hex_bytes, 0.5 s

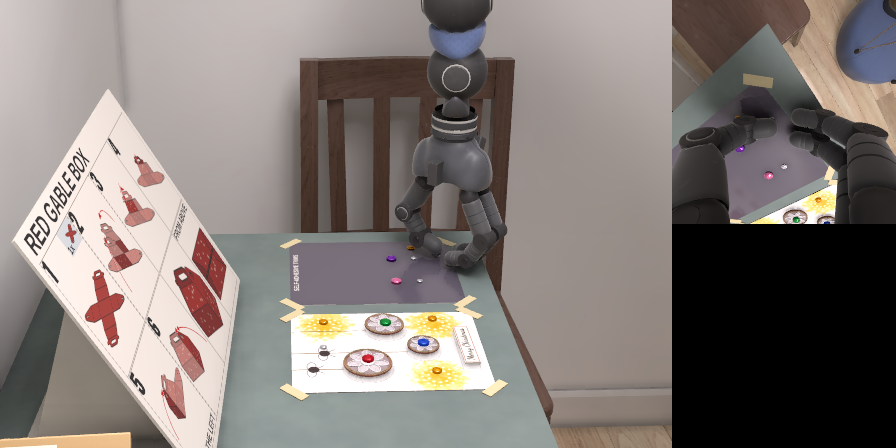R 159 618 1236, 0 100 0, 80 0 -60, 14, tips 0 -19 159, 15 18 160, -15 18 160. Base. Camera 1426, 0 42 91, 100 -1 0

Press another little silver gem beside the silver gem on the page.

80A7F8831800800800E7C800800800800800800800800800800800800
